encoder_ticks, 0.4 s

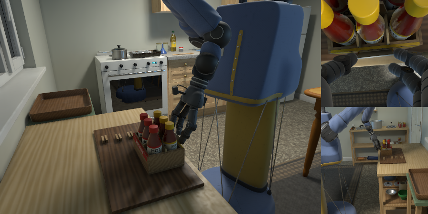R joints 126 -8 -121 118 -61 -1 -33, 628 136 83, 39 -10 -92, -44 -90 -9, 62, tips 0 -43 177, 15 44 178, -15 38 178. Torso joints 588. Base. Camera 1108 639 443, -58 -74 -35, -78 63 -3
3480,1962,668,3394,1359,2041,1674,62,0,-43,177,15,44,178,-15,38,178,588,0,0,2048

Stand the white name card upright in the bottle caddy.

3478,1946,667,3374,1346,2068,1671,46,0,-38,176,15,37,177,-15,38,178,588,0,0,2048
